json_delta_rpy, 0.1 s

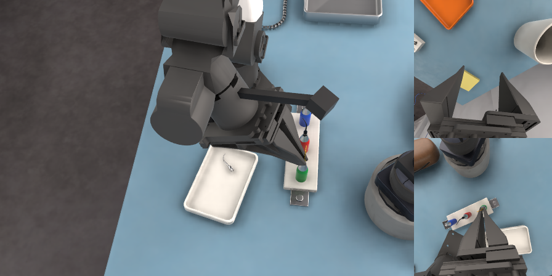R 93 -106 907, -28 41 -87, 81 58 1, 4. L 397 296 959, -3 2 -100, 0 100 2, 75. Camera 334 140 1470, -24 -50 -83, -85 52 -7

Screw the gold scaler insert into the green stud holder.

{"right": {"position": {"x": -1.9, "y": -2.0, "z": -2.4}, "rotation": {"roll": -0.4, "pitch": 0.4, "yaw": 4.4}, "grip": 0.37}}
